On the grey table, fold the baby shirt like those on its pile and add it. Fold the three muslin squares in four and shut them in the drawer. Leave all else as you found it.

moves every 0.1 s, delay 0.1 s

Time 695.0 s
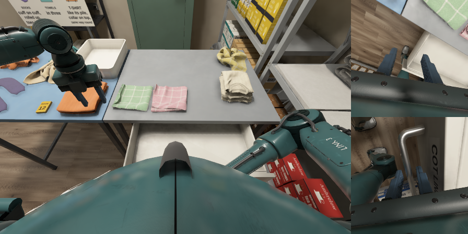C553 R518657279500598521499479598027e581578299 L430594336500600500596500527050e379534280 E500553

R500492499
R501486499499500500504
R501482498
R500477498498500500500e501488507
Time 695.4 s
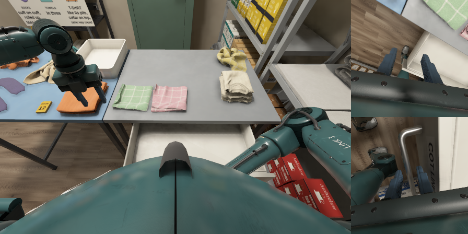C553 R518651278500598519499481598031e582576300 L430593336500600500596500527050e379534280 E500553

R500475498498500500500
R501474499498500500500
R501474500497499499503
R501474504498497499500
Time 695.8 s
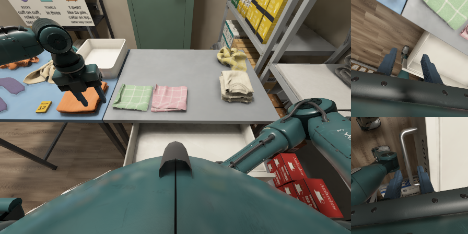C553 R518641278500599516499484599034e583570303 L430593336500600500596500527050e379534280 E500553

R502473510500495499505
R503471518501492499500
R504469524500489498505
R504469530500487497500
